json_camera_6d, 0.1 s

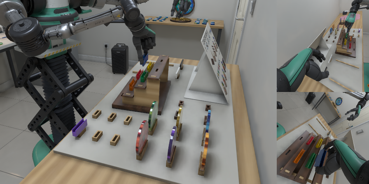R 23 -139 897, 19 90 40, 27 -44 86, 44, tips 15 6 124, 15 85 125, 6 45 63, -10 43 56, -22 42 51. L 204 -426 1231, -35 90 27, -45 -41 79, 40, tips 15 -19 125, 23 -74 125, 6 -74 125, -10 -40 66, -22 -39 59. Base. Camera 501, 1 -89 -46
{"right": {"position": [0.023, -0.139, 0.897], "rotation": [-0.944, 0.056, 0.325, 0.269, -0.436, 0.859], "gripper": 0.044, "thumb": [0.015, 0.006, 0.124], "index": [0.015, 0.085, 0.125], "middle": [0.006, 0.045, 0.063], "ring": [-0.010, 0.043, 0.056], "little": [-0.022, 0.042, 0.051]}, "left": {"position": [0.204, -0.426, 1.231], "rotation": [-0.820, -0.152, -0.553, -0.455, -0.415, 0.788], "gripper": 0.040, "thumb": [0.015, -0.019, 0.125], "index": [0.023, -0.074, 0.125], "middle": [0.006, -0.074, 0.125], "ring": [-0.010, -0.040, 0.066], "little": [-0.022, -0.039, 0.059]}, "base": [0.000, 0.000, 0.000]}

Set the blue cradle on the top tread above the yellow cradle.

{"right": {"position": [0.057, -0.164, 0.930], "rotation": [-0.946, 0.059, 0.317, 0.261, -0.437, 0.861], "gripper": 0.028, "thumb": [0.016, 0.028, 0.122], "index": [0.017, 0.063, 0.123], "middle": [0.006, 0.045, 0.063], "ring": [-0.010, 0.043, 0.056], "little": [-0.021, 0.041, 0.051]}, "left": {"position": [0.204, -0.426, 1.231], "rotation": [-0.819, -0.153, -0.553, -0.455, -0.414, 0.788], "gripper": 0.040, "thumb": [0.015, -0.019, 0.125], "index": [0.023, -0.074, 0.125], "middle": [0.006, -0.074, 0.125], "ring": [-0.010, -0.041, 0.066], "little": [-0.022, -0.039, 0.059]}, "base": [0.000, 0.000, 0.000]}
